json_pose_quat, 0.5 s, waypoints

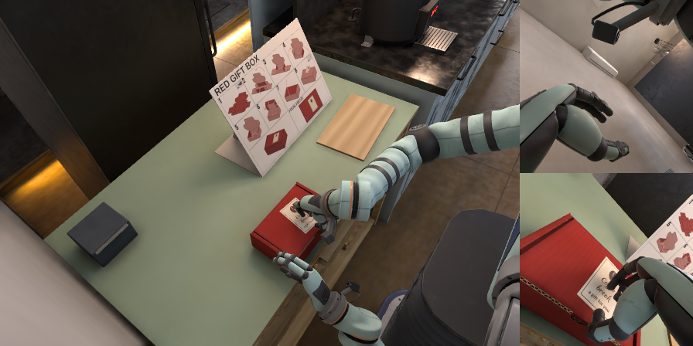R 460 94 72, 0 0 -100, 99 -15 0, 19, tips 13 17 91, 14 62 91, 5 37 62. L 432 250 140, 99 3 -17, -16 -5 -99, 40, tips 12 -13 105, 18 -65 105, 4 -65 105. Base. Camera 233 505 853, 42 -46 -78, -80 -60 -7
{"right": {"position": [0.460, 0.094, 0.072], "rotation": [0.000, -0.759, -0.651, 0.001], "gripper": 0.019, "thumb": [0.013, 0.017, 0.091], "index": [0.014, 0.062, 0.091], "middle": [0.005, 0.037, 0.062]}, "left": {"position": [0.432, 0.250, 0.140], "rotation": [0.452, -0.559, 0.520, -0.461], "gripper": 0.040, "thumb": [0.012, -0.013, 0.105], "index": [0.018, -0.065, 0.105], "middle": [0.004, -0.065, 0.105]}, "base": [0.000, 0.000, 0.000]}

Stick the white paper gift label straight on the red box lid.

{"right": {"position": [0.460, 0.094, 0.070], "rotation": [0.001, -0.759, -0.651, 0.001], "index": [0.013, 0.062, 0.091], "middle": [0.005, 0.037, 0.063]}, "left": {"position": [0.433, 0.249, 0.140], "rotation": [0.453, -0.560, 0.520, -0.460], "middle": [0.003, -0.065, 0.105]}}
